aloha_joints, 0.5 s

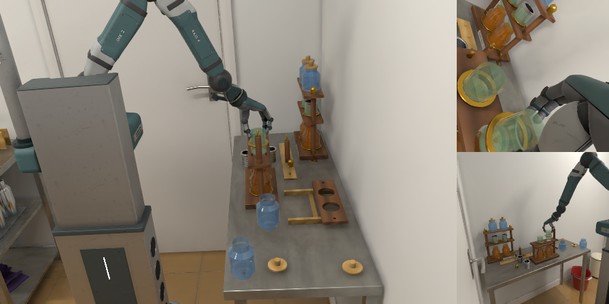R joints 71 31 125 -15 -16, 225 -474 260, -14 -10 -99, 52 -86 1, 49, tips 15 14 124, 24 78 126, 6 78 125. Torso joints 781. Base. Camera -1138 -473 847, 90 7 -43, 4 -100 -9
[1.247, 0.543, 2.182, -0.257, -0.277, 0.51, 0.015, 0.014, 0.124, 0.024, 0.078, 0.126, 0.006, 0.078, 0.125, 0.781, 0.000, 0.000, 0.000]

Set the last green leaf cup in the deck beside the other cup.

[1.248, 0.617, 2.171, -0.320, -0.262, 0.35, 0.016, 0.025, 0.123, 0.023, 0.073, 0.125, 0.007, 0.072, 0.124, 0.781, 0.000, 0.000, -0.001]
